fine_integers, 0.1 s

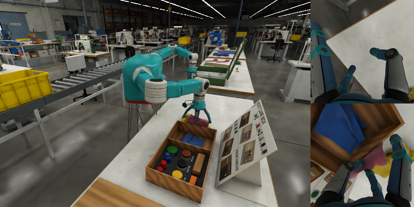R 370 -381 128, 1 1 -100, 34 94 1, 1, tips 0 -4 124, 75 0 122, 0 10 124, -75 0 122. L 403 333 150, 1 1 -100, 100 0 1, 48, tips 0 31 123, 94 0 111, 0 -31 123, -97 0 108. Base. Camera 220 -1206 616, -10 90 -43, 99 11 -1
37028,-38145,12846,5341,30898,124,51,0,-396,12393,7548,0,12157,0,995,12402,-7492,0,12178,40255,33294,14999,-22181,-22242,-183,4786,0,3053,12293,9379,0,11073,0,-3073,12301,-9656,0,10828,0,0,0

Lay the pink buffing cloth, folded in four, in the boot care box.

36535,-39537,12218,5345,30904,112,0,0,1001,11547,7611,0,12135,0,-1069,11243,-7496,0,12173,40267,33306,14992,-22179,-22244,-184,4812,0,3000,12292,9667,0,10801,0,-3116,12294,-9620,0,10791,4,0,0
